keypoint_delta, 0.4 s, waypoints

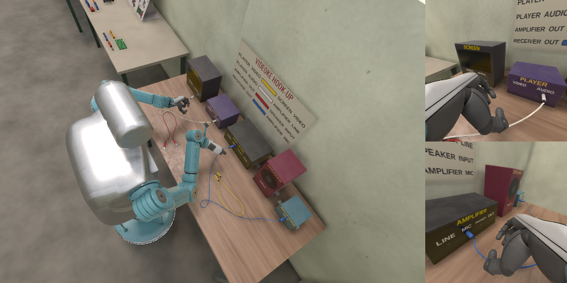R 181 1095 586, 35 85 41, 76 0 -65, 15, tips 17 25 106, 17 68 108, 6 44 74. L -16 1080 846, 62 77 -15, -24 0 -97, 15, tips 17 -26 107, 17 -68 108, 6 -43 74. Base. Camera 1196, 11 86 50, 99 -13 0

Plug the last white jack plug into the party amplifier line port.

R500500500t500501501i500500500m500500501 L500500501501501499501501499t500500500i500501500m500500500 B500542500
